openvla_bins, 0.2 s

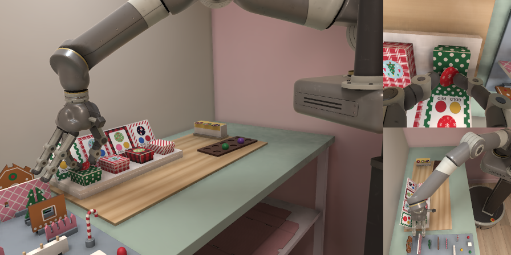R -301 93 863, -2 93 36, -65 26 -71, 20, tips 0 -24 175, 30 123 158, 0 20 178, -30 119 162. Base. Camera 371, -5 -97 -24

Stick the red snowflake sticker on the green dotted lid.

128 128 128 128 128 128 16 128 132 127 128 124 132 128 120 125 128 123 131 128 128 128
